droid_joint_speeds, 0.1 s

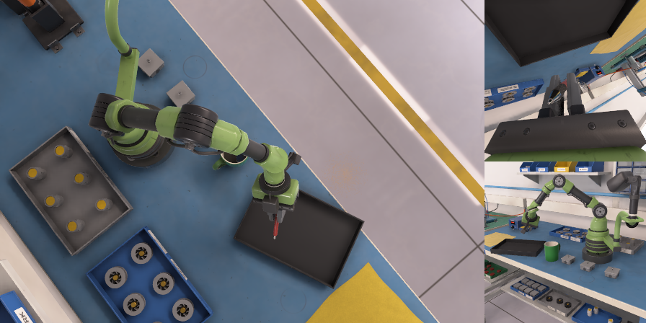R joints 10 48 92 -78 47 -47, 382 -171 153, 18 -63 -76, 95 -10 30, 9. Camera 302 -154 1052, -2 11 -99, 99 10 -1

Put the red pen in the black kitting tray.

[0.12, 0.72, -0.48, -0.72, 0.09, -0.38, 1.00]
